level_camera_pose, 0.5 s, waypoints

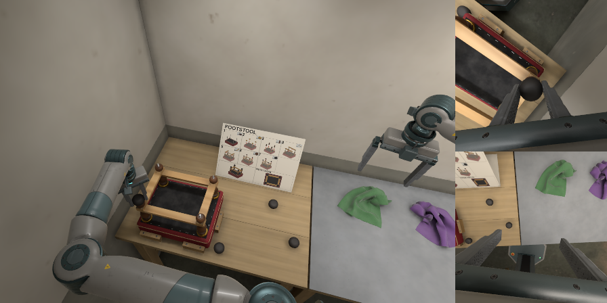R 517 660 472, 0 100 0, 91 0 -42, 128. L -336 924 515, 0 100 0, -86 0 -51, 47. Base. Camera 1176, 2 76 64, 100 -3 0
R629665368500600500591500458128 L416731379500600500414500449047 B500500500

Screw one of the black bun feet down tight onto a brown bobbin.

L416731379500600500408500461061
